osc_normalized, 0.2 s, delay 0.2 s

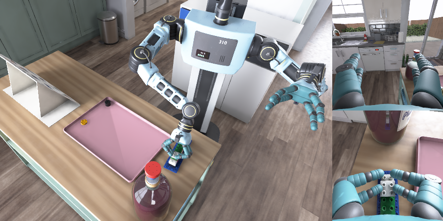R 590 -21 849, 61 -7 -79, -11 -99 0, 9, tips 19 -14 107, 19 12 107, -19 18 110, -19 -18 110. L 528 292 1214, 95 -30 -7, -31 -95 -6, 112, tips 19 66 131, 19 -66 131, -19 -66 131, -19 66 131. Base. Camera 1054 50 1660, -65 -17 -74, -32 94 6

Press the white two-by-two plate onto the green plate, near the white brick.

[-0.016, 0.001, -0.004, 0.000, 0.000, 0.000, 0.83, 0.000, 0.000, 0.000, 0.000, 0.000, 0.000, 0.000, 0.000, 0.000, 0.000, 0.000, 0.000, 0.000, 0.000, 0.000, 0.000, 0.000, 0.000, -1.00, 0.000, 0.000, 0.000, 0.000, 0.000, 0.000, 0.000, 0.000, 0.000, 0.000, 0.000, 0.000, 0.000, 0.000, 0.000]
